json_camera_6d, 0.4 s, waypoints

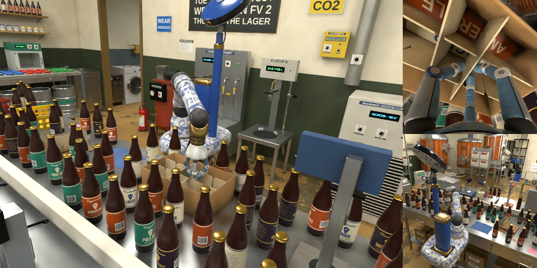R -26 173 1046, -7 93 37, 80 27 -53, 17, tips 0 -19 146, 12 9 145, -12 9 146. Base. Camera 632, 5 -94 -34
{"arm": {"position": [-0.026, 0.173, 1.046], "rotation": [0.594, -0.256, 0.762, 0.801, 0.273, -0.533], "gripper": 0.017, "thumb": [0.000, -0.019, 0.146], "index": [0.012, 0.009, 0.145], "middle": [-0.012, 0.009, 0.146]}, "base": [0.000, 0.000, 0.000]}

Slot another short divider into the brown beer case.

{"arm": {"position": [-0.025, 0.173, 1.046], "rotation": [0.594, -0.256, 0.762, 0.801, 0.273, -0.533], "gripper": 0.027, "thumb": [0.000, -0.019, 0.146], "index": [0.022, 0.010, 0.148], "middle": [-0.020, 0.010, 0.147]}, "base": [0.000, 0.000, 0.000]}
